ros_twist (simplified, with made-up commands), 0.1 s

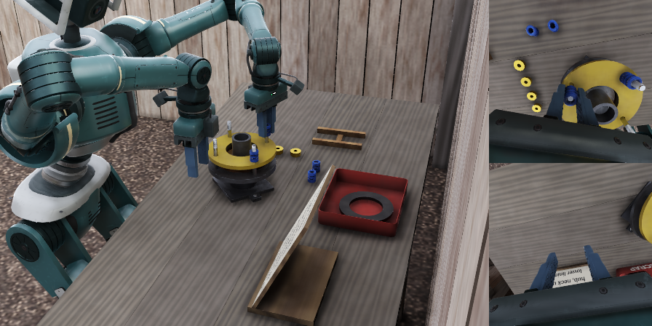R 370 -117 212, 0 0 -100, 0 100 0, 46. L 420 193 144, 0 0 -100, -38 -92 0, 20. Base. Camera 861 -1167 898, -30 81 -51, 94 33 -3

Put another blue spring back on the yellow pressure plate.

right_twist: {linear: {x: 0.000, y: 0.000, z: 0.000}, angular: {x: 0.00, y: 0.00, z: 0.00}}
right_gripper: {position: 0.046}
left_twist: {linear: {x: 0.001, y: -0.001, z: -0.027}, angular: {x: 0.00, y: 0.00, z: 0.00}}
left_gripper: {position: 0.000}
cmd_vel: {linear: {x: 0.000, y: 0.000}, angular: {z: 0.00}}
